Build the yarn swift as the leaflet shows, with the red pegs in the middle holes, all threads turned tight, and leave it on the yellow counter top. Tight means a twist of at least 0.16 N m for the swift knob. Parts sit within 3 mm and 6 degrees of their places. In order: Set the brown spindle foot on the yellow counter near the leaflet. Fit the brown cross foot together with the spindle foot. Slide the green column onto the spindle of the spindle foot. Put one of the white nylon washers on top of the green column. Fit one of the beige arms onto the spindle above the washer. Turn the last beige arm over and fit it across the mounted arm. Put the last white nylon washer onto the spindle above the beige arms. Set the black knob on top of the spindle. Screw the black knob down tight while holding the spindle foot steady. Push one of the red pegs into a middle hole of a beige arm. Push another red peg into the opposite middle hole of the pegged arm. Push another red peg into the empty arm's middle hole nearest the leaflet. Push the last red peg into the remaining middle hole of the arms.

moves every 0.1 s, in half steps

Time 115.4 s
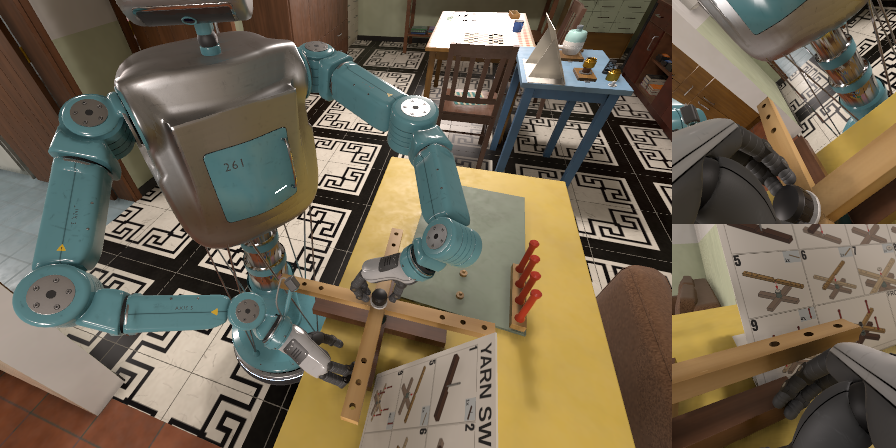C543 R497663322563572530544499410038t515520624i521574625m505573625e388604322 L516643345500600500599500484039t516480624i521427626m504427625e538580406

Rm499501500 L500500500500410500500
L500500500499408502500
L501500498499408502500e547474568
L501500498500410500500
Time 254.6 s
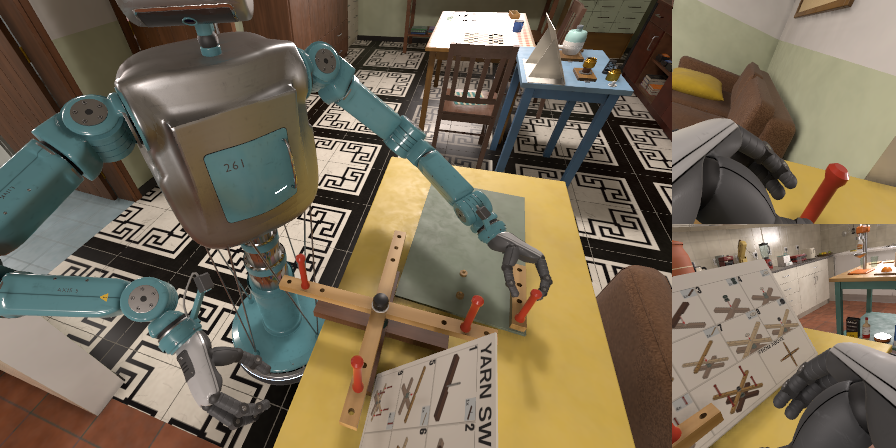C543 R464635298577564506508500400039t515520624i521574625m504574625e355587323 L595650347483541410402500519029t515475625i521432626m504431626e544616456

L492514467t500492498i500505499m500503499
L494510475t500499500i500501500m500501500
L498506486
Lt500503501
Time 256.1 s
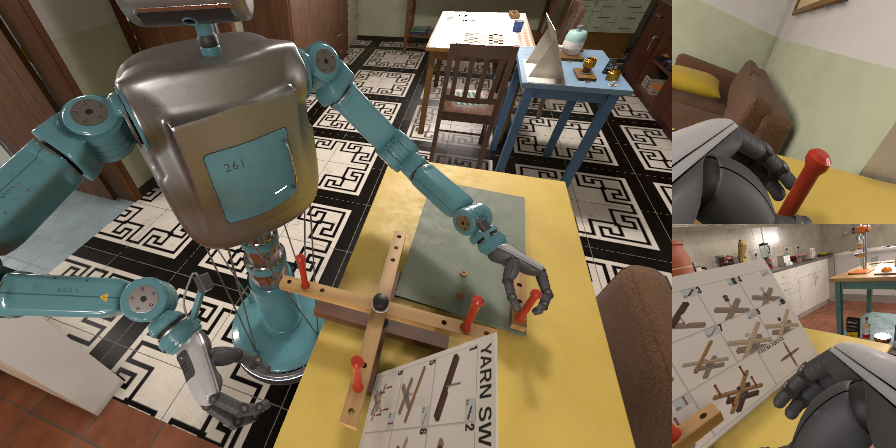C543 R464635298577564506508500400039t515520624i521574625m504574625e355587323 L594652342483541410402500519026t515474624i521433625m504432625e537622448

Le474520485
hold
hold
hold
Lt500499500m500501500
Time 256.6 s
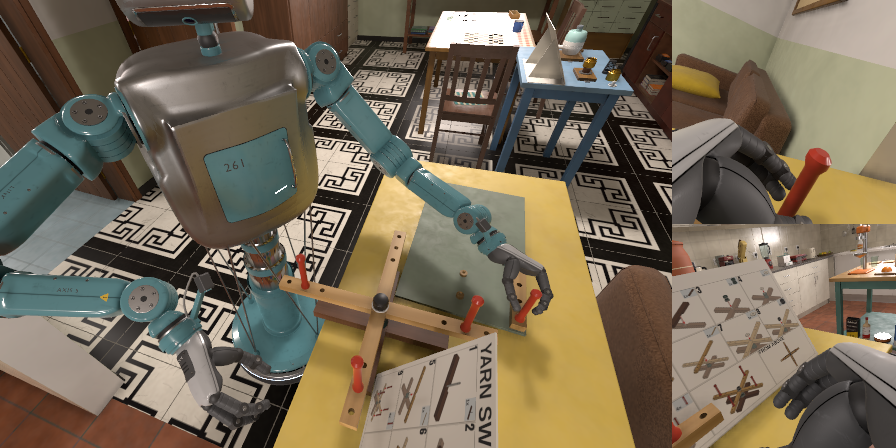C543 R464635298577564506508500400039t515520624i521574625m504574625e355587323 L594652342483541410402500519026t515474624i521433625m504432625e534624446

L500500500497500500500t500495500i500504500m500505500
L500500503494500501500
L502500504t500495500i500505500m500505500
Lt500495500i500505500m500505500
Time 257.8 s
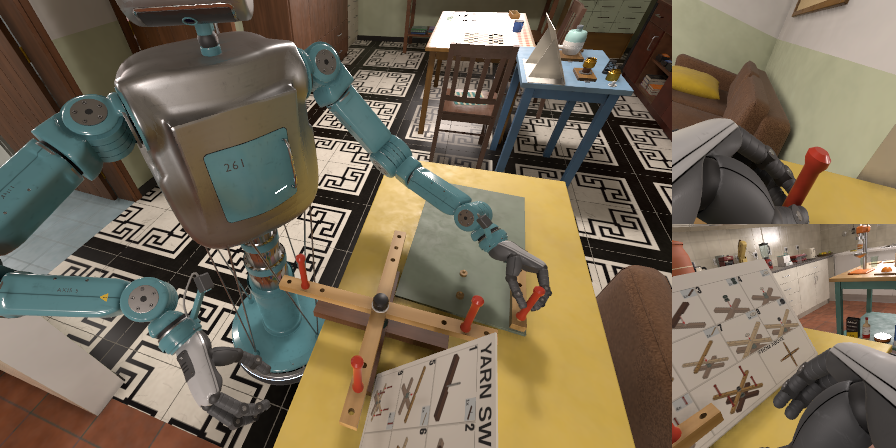C543 R464635298577564506508500400039t515520624i521574625m504574625e355587323 L594649342483540410402500518008t516465624i521442625m504441625e534625447

L502464501i499509497
L497462500500502500500
L484454508500508500500
L472446521501512498500
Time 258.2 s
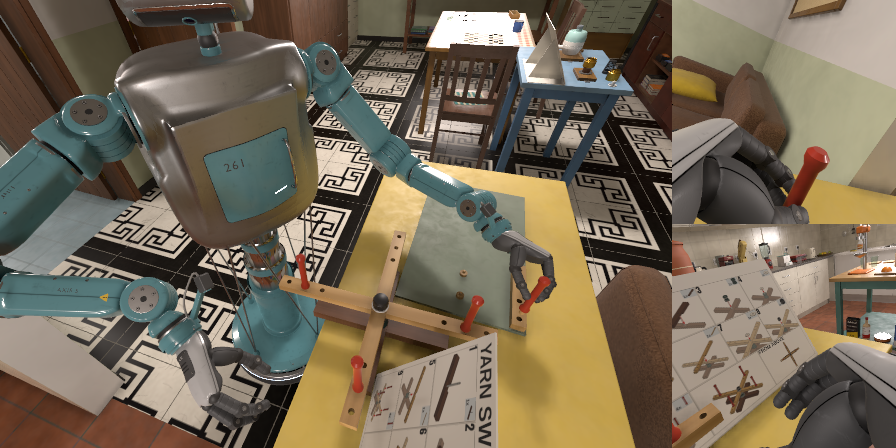C543 R464635298577564506508500400039t515520624i521574625m504574625e355587323 L592641343481540410402500521008t516465624i521442625m504442625e534625449

L454442535501520498500
L434446545501528498500
L420460553501536498500
L414476555503538500500
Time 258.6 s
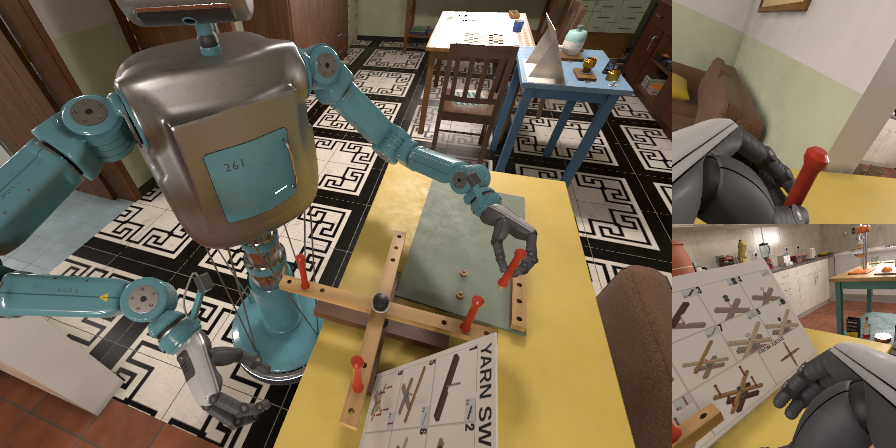C543 R464635298577564506508500400039t515520624i521574625m504574625e355587323 L579630352466542416408501538008t516465624i521442625m504442625e537623464

L412488557502538501500
L411494558502540501500
L411498558501540498500e498478566
L412500557501540498500e491486556
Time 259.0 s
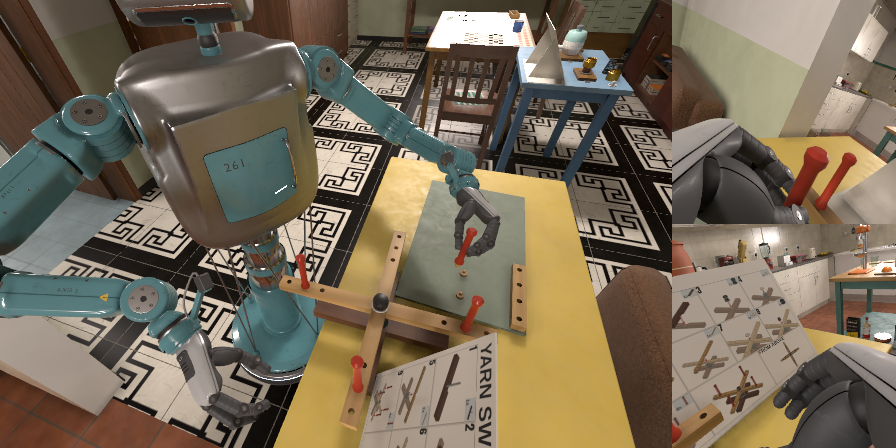C543 R464635298577564506508500400039t515520624i521574625m504574625e355587323 L560628365445543429421500562008t516465624i521442625m504442625e538617480

L412500557501538498500
L412500557501538498500
L414500555503538500500
L422502551502536501500
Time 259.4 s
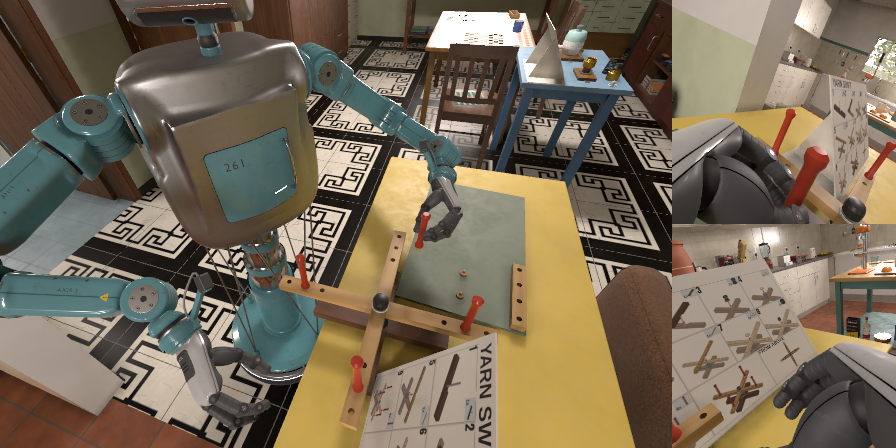C543 R464635298577564506508500400039t515520624i521574625m504574625e355587323 L541628377428545447441500581008t516465624i521442625m504442625e536615490

L446514535500526500500
L471524518500514500500
L490518507
hold
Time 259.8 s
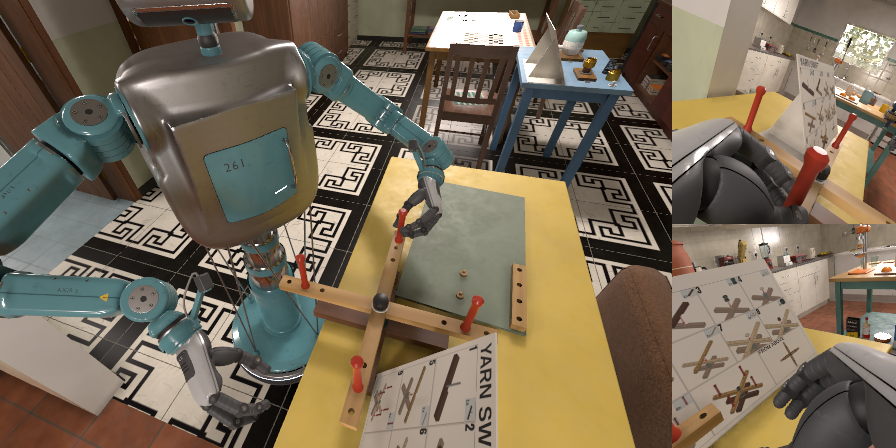C543 R464635298577564506508500400039t515520624i521574625m504574625e355587323 L533631383422546456451500587008t516465624i521442625m504442625e533615493

L500502500
hold
hold
L497502500494500501500
L496506502492500501500
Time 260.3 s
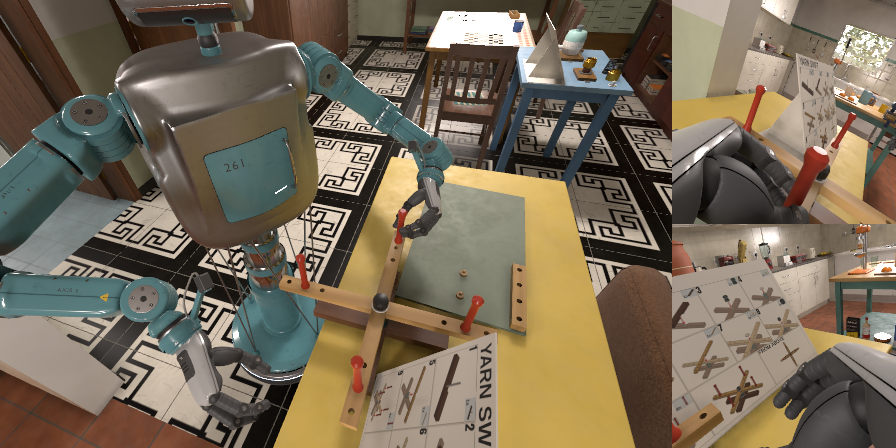C543 R464635298577564506508500400039t515520624i521574625m504574625e355587323 L532632383422545456451501587008t516465624i521442625m504442625e533616493

L496508502492500501500
L497508500494500501500
hold
hold
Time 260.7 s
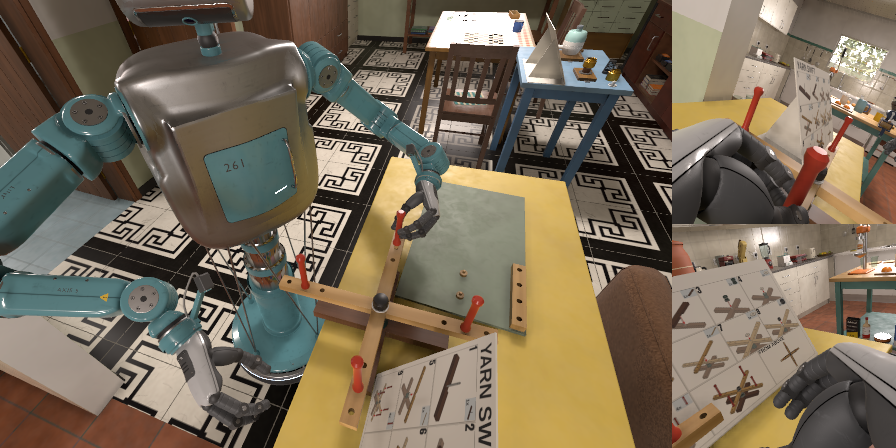C543 R464635298577564506508500400039t515520624i521574625m504574625e355587323 L532633383422542454451504587008t516465624i521442625m504442625e530619493

hold
hold
L500502500498500499500
L499506502
L500510503497500500500
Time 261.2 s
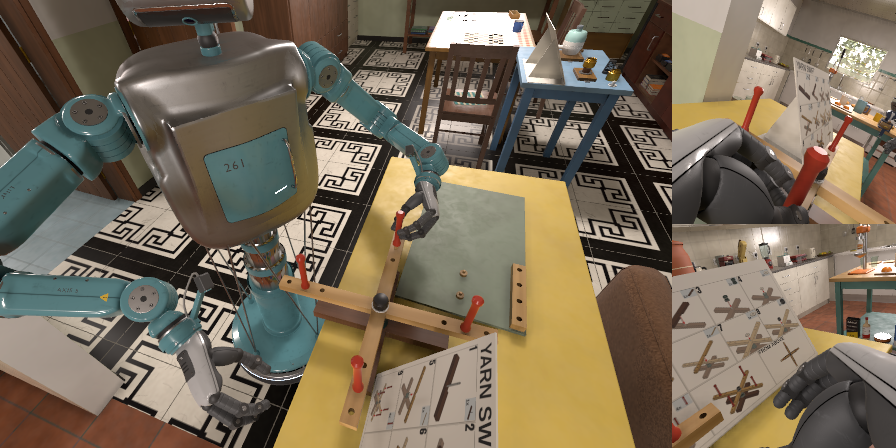C543 R464635298577564506508500400039t515520624i521574625m504574625e355587323 L532634383422542454451505587008t516465624i521442625m504442625e529619493

L502512504493500502500
L501514506492500504500
L501514506493500502500
L502514504493500502500
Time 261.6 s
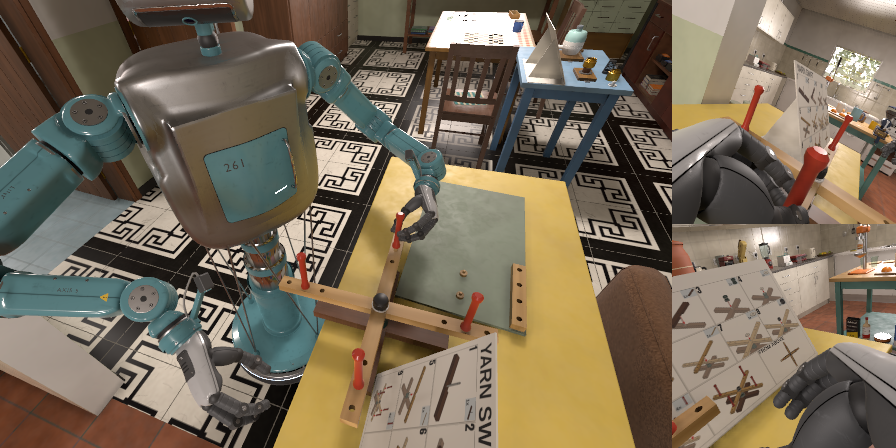C543 R464635298577564506508500400039t515520624i521574625m504574625e355587323 L532636384421538451451509587008t516465624i521442625m504442625e526622493

hold
hold
hold
L500504500
L500508500498500499500
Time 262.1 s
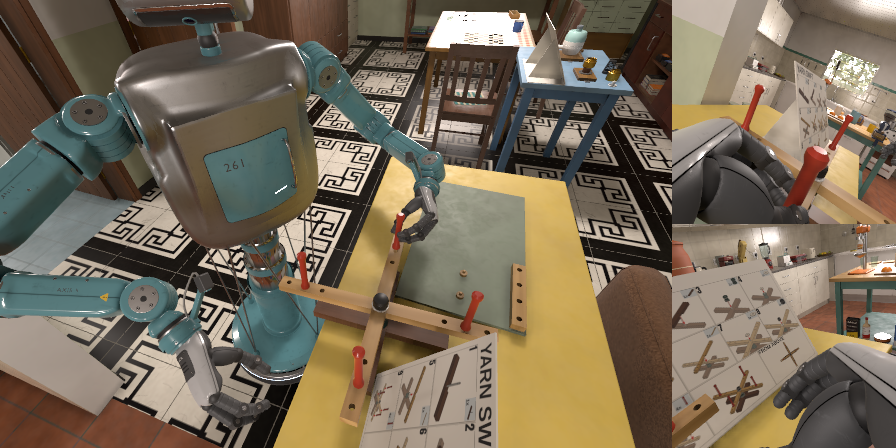C543 R464635298577564506508500400039t515520624i521574625m504574625e355587323 L532637384421537451451510587008t516465624i521442625m504442625e524624492

L500510500
L500510500t499486495i499510496
hold
hold
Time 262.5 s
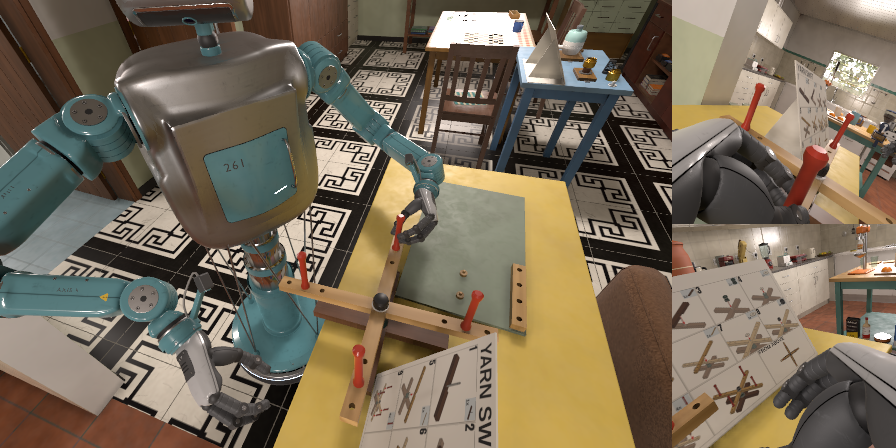C543 R464635298577564506508500400039t515520624i521574625m504574625e355587323 L532639385421537451451511586008t516465624i521442625m504442625e523624492

hold
L498498499503500500500t500493498i500505498m501502499
L498492496507500498500t501500500i501500500m500501500
L498484493510500497500t500501500i500499500m500499500
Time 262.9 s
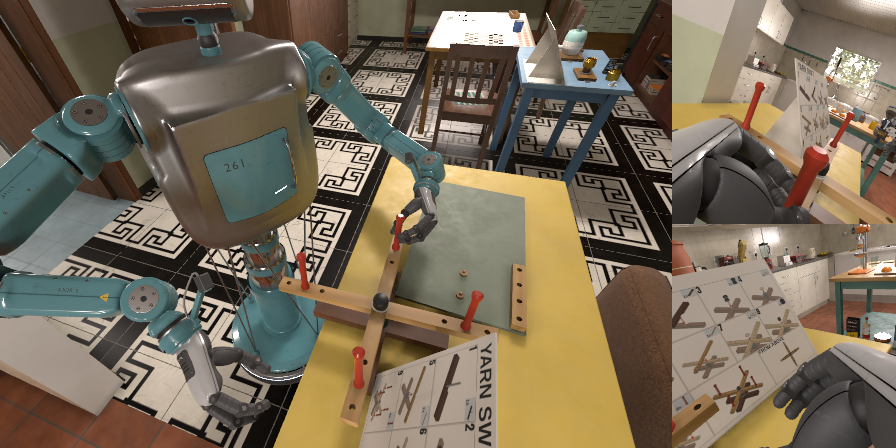C543 R464635298577564506508500400039t515520624i521574625m504574625e355587323 L532638384422539452451509587010t516466624i521441625m504441626e525623492

L497476490512500497500t500501500i500498500m500498500
L498464493t500502500i499498500m500497500
L500452497t500502500i500497500m500497500
L500438500t499508500i500492500m500491500
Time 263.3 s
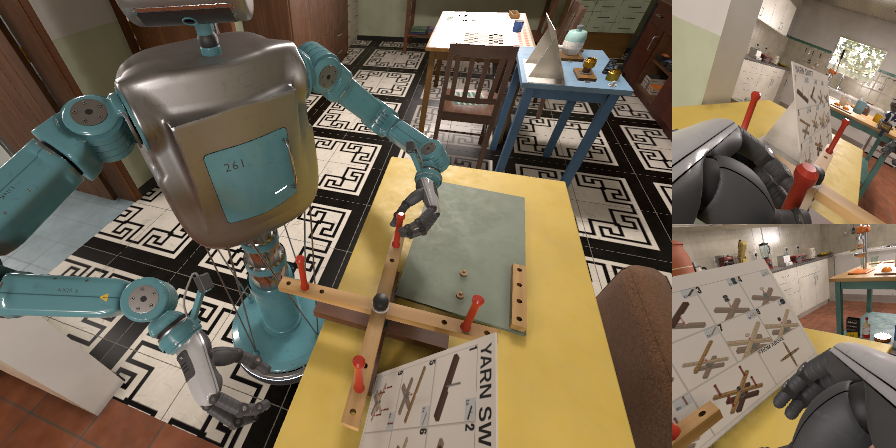C543 R464635298577564506508500400039t515520624i521574625m504574625e355587323 L531629383422542454451505587016t516469624i521438625m504438625e530618493

L499428502t499512500i500488500m500487500
L494432508500500500500i500490500
L488444516m500494500
L483470522
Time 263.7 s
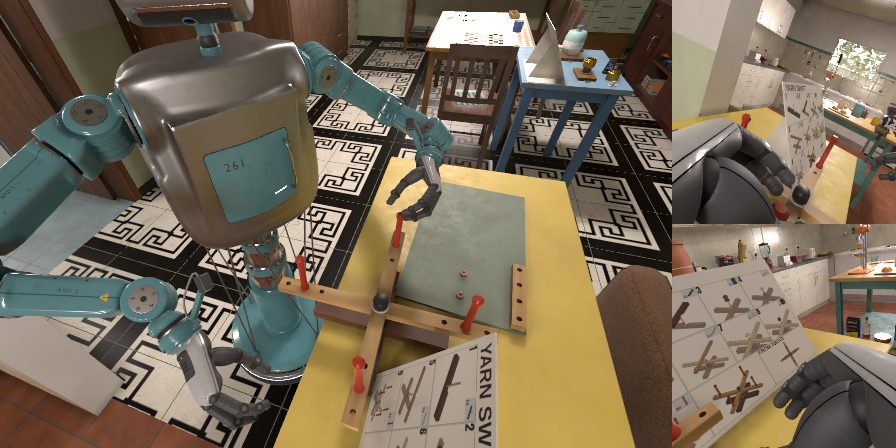C543 R464635298577564506508500400039t515520624i521574625m504574625e355587323 L530616385422543454451505587038t515480624i521427625m504426626e535611496

L482490524
L488500516
hold
hold
L498500499
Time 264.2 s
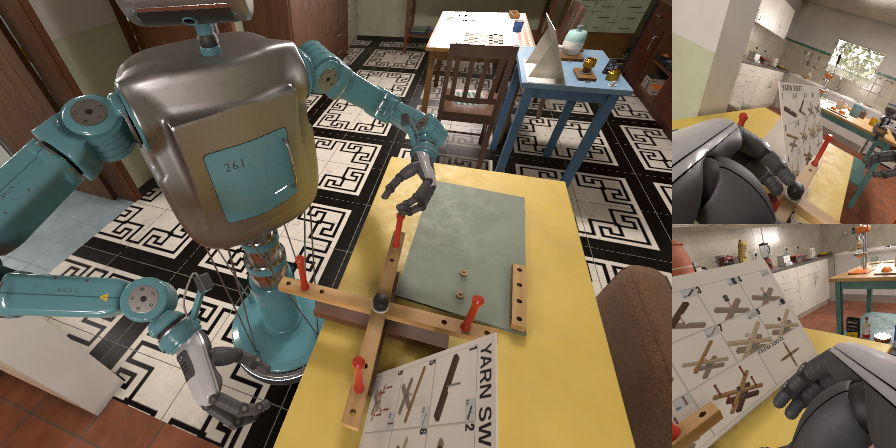C543 R464635298577564506508500400039t515520624i521574625m504574625e355587323 L528616388422542454451505587039t515480624i521427625m504426625e533610500

hold
hold
L502506504500500503500
L503512510
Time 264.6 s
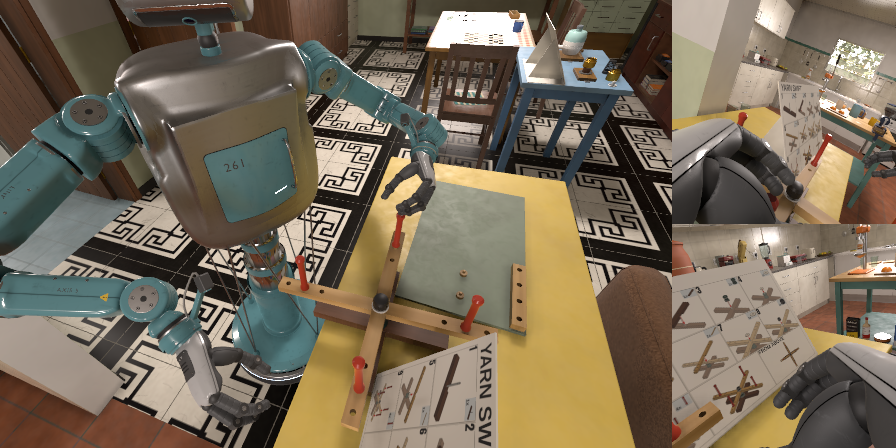C543 R464635298577564506508500400039t515520624i521574625m504574625e355587323 L528616388422542454451505587039t515480624i521427625m504426625e532611500

L502520514
L504522515
L503518510
L498514503
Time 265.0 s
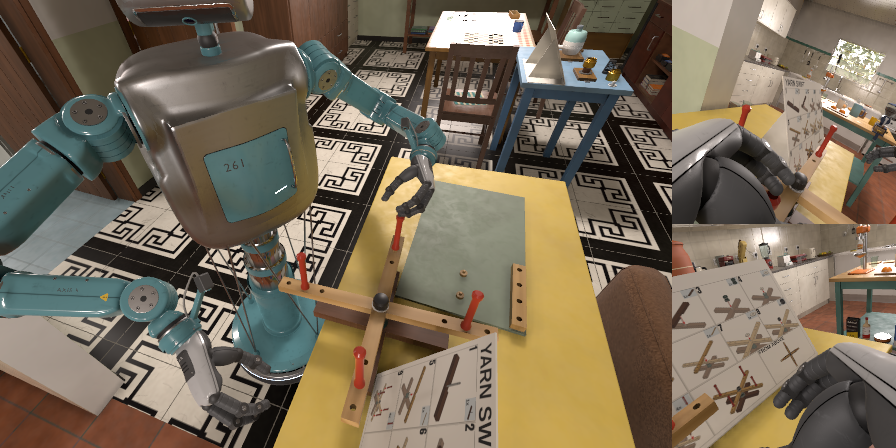C543 R464635298577564506508500400039t515520624i521574625m504574625e355587323 L528620391422541454451505587039t515480624i521427625m504426625e529612501

L496514499
L496516499
L498518499e502498501
L498518499e503498500
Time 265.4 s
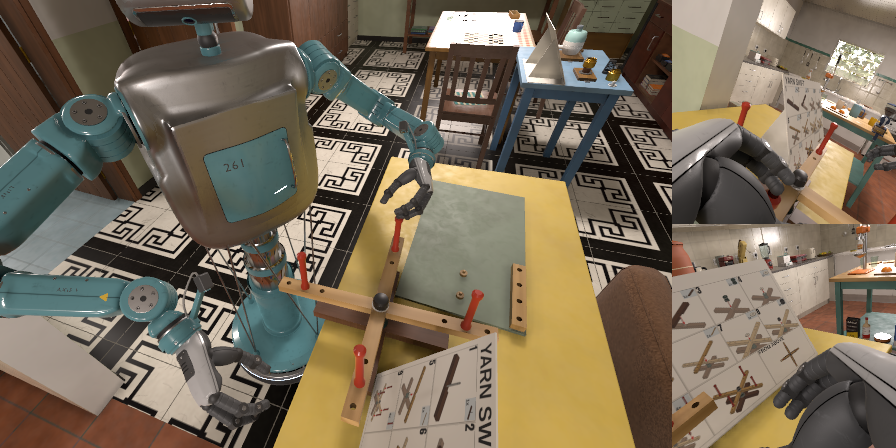C543 R464635298577564506508500400039t515520624i521574625m504574625e355587323 L528622391422541453451505587038t515480624i521427625m505427625e529613501

L498520499
L498520499
hold
hold
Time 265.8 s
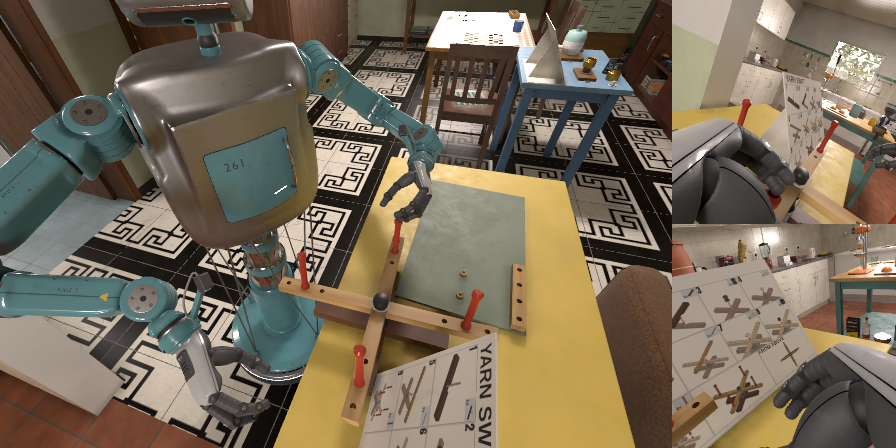C543 R464635298577564506508500400039t515520624i521574625m504574625e355587323 L527624391422541453451506587038t515480624i521427625m506427625e528614501

L500502500
L500490500m497498501
L498482496
L497480490m497499501
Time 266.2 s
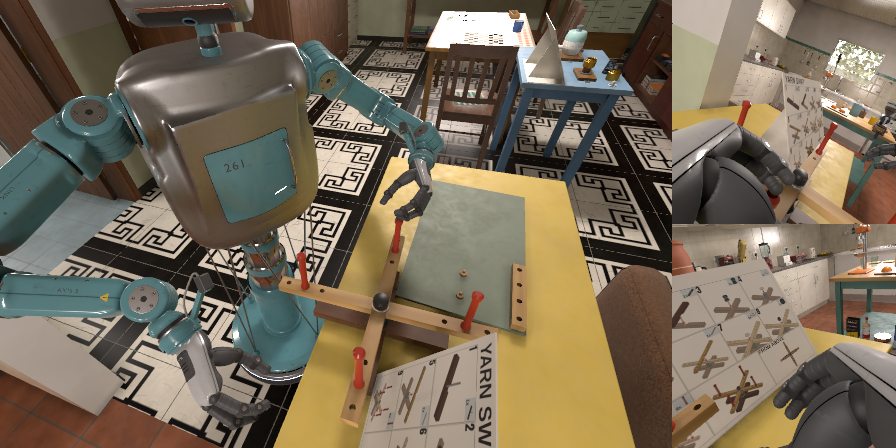C543 R464635298577564506508500400039t515520624i521574625m504574625e355587323 L527622390422541454451505587039t515480624i521427625m504425626e529612502

L496476489m499500500
L497476490m500501500
L499484494m502501499
hold
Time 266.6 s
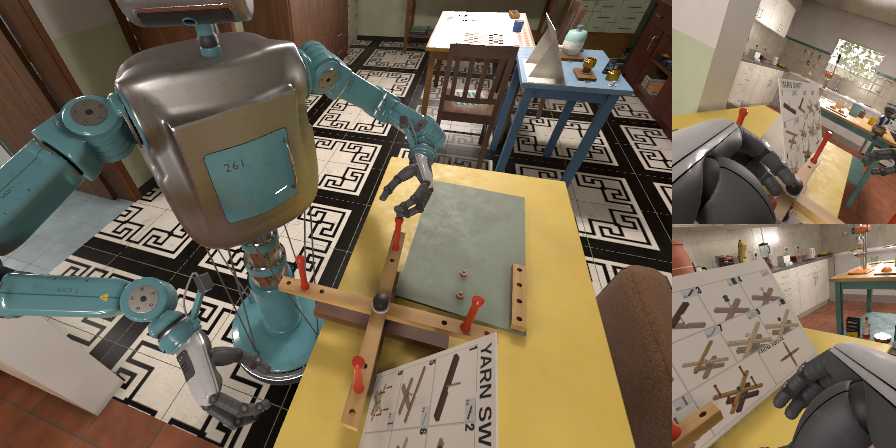C543 R464635298577564506508500400039t515520624i521574625m504574625e355587323 L527617389422542454451504587039t515480624i521427625m503425626e532610500

L500498500
hold
hold
L502486501t500506500i500494500m500494500
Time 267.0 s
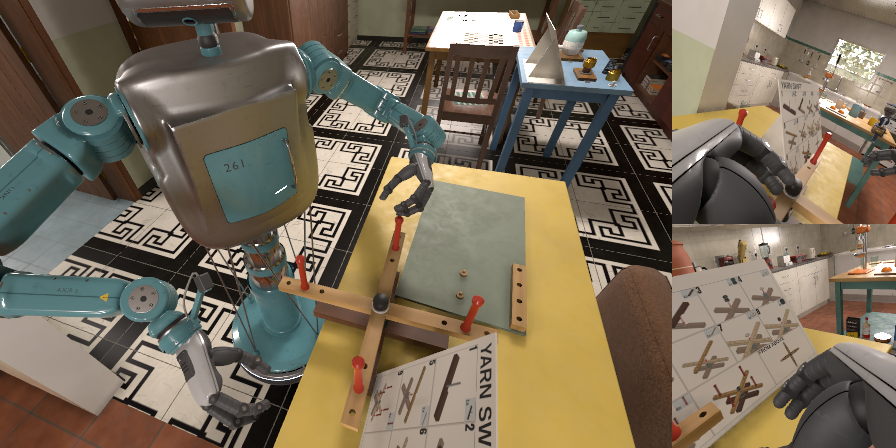C543 R464635298577564506508500400039t515520624i521574625m504574625e355587323 L527617389422541454451504587039t515480624i521427625m504426625e532610500

L508470503t500510500i500489500m500490500
L523456512
L539448522t500506500
L547446528
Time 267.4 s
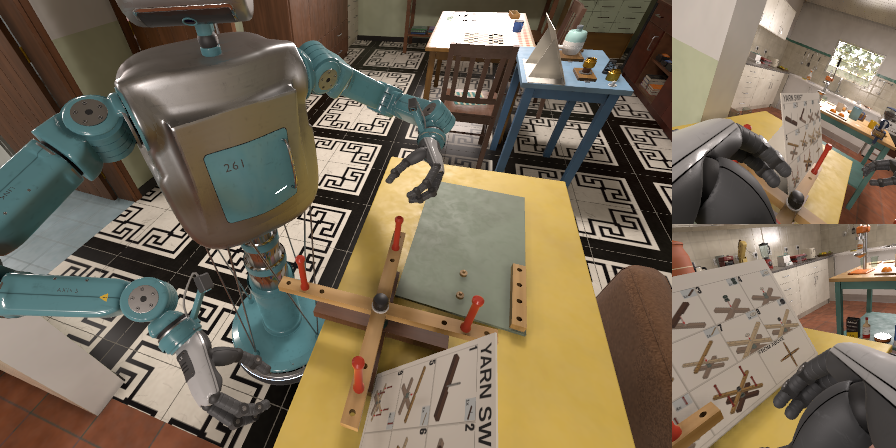C543 R464635298577564506508500400039t515520624i521574625m504574625e355587323 L533607392422542454451504587059t515490624i521416625m504416625e535607501

L547448528
L537460520
L525472514
L512486507
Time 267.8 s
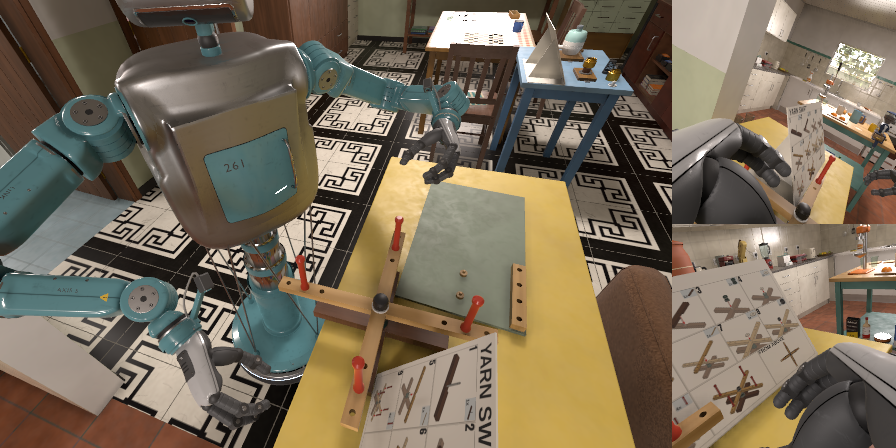C543 R464635298577564506508500400039t515520624i521574625m504574625e355587323 L540599396422542454451504587060t515491624i521416625m504416625e537604502

hold
hold
L500500500
hold
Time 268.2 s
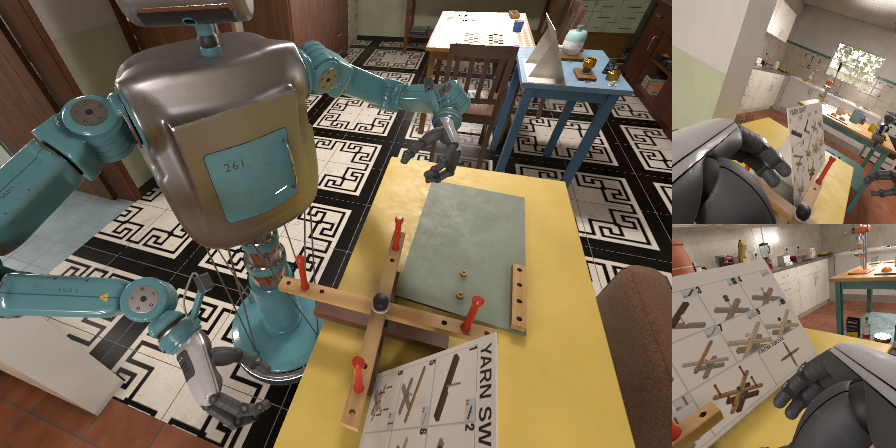C543 R464635298577564506508500400039t515520624i521574625m504574625e355587323 L540599396422542454451504587060t515491624i521416625m504416625e537604502

hold
hold
hold
hold
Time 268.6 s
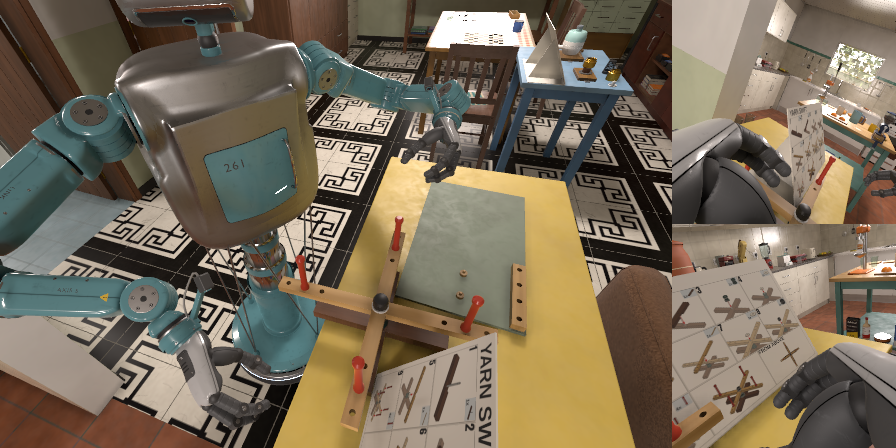C543 R464635298577564506508500400039t515520624i521574625m504574625e355587323 L540599396422541454451504587060t515491624i521416625m504416625e537604502

done
